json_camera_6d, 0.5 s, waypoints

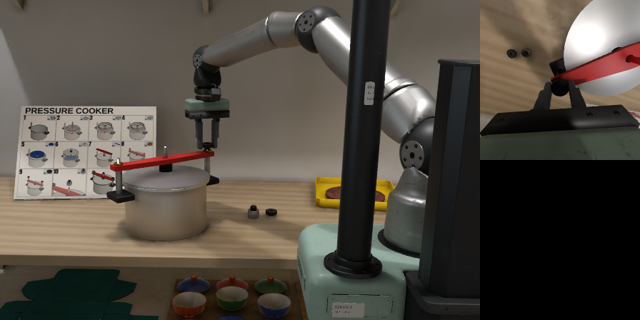R -89 -43 1423, -2 97 24, -92 7 -37, 30. Base. Camera 498, 2 -97 -23
{"arm": {"position": [-0.089, -0.043, 1.423], "rotation": [0.380, 0.225, -0.897, -0.925, 0.075, -0.373], "gripper": 0.030}, "base": [0.000, 0.000, 0.000]}

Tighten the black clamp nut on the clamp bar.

{"arm": {"position": [-0.089, -0.043, 1.424], "rotation": [-0.468, 0.199, -0.861, -0.883, -0.123, 0.452], "gripper": 0.022}, "base": [0.000, 0.000, 0.000]}
